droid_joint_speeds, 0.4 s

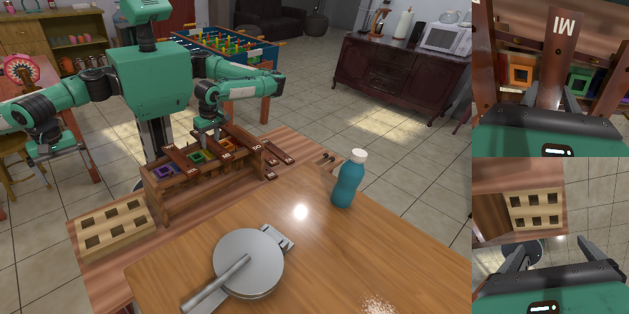R joints 79 74 -59 112 -85 110 -147, 488 -431 279, 0 1 -100, 9 -100 -1, 110. L joints 89 25 -78 108 92 -101 87, 512 46 227, 0 0 -100, 8 -100 0, 48. Torso joints 552. Base. Camera 1243 -332 800, -65 44 -62, 55 83 2

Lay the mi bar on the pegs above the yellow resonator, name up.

[0.00, 0.00, 0.00, 0.00, 0.00, 0.00, 0.00, 0.00, -0.03, 0.00, -0.02, 0.01, -0.04, 0.02, 0.00, 0.64, 0.000, 0.000, 0.000, 0.000]
